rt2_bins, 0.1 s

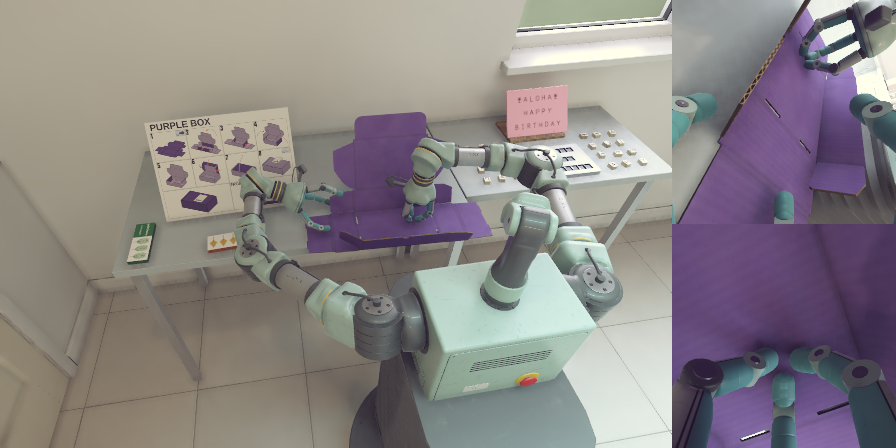R 502 -11 818, 4 6 -100, 54 -84 -3, 12, tips 0 -14 147, 12 7 146, -12 7 146. L 550 235 852, -20 -91 -37, -8 -37 93, 110, tips 0 63 147, 55 -31 146, -55 -32 146. Base. Camera -358 354 1724, 69 -10 -72, -16 -99 -2

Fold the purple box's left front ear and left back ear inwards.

0 128 128 128 128 128 128 202 128 128 128 128 128 128 128 128 128 122 126 128 128 128 121 57 128 128 128 128 128 128 128 128 128 128 128 128
